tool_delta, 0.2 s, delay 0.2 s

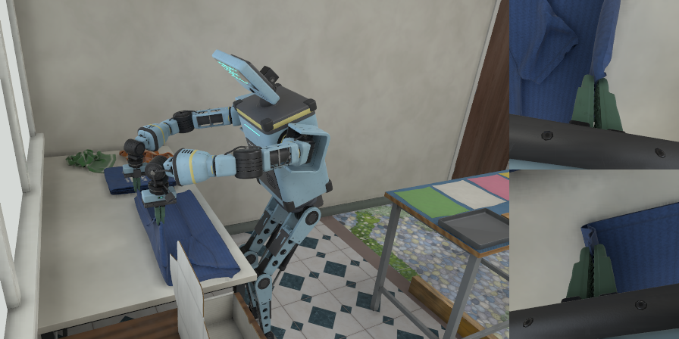R -506 897 1733, 0 100 -1, 92 0 40, 3. L -296 784 1272, 0 100 0, -91 0 -42, 4. Base. Camera 1769, 2 40 91, 100 -6 0

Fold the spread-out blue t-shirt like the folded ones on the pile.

R500502500500500500499 L500492502500500500497 B500500500
